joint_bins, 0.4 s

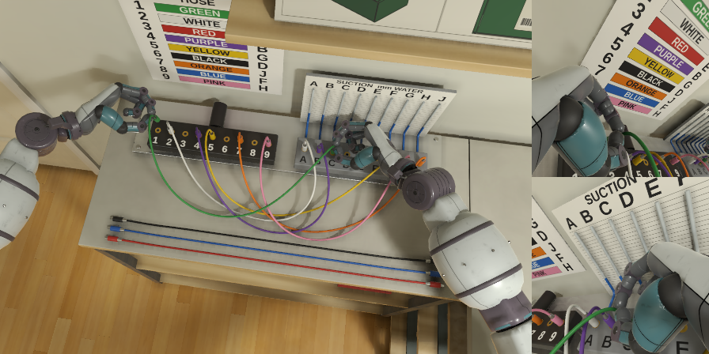R joints 109 43 -77 79 104 -29 38, 951 -94 77, -2 83 -56, 100 2 0, 0, tips 24 49 134, 32 65 137, 9 55 81. L joints 112 58 -79 70 146 -41 5, 930 340 146, 1 -91 -41, -100 -2 1, 0, tips 22 -49 134, 27 -66 137, 9 -55 86. Torso joints 292. Base. Camera 478 -9 1094, 34 6 -94, 16 -99 -1

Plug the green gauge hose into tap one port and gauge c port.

123 127 130 125 129 129 123 0 127 123 130 127 133 131 128 128 132 128 127 128 127 128 128 128 0 128 128 128 128 128 128 128 128 128 128 128 128 128
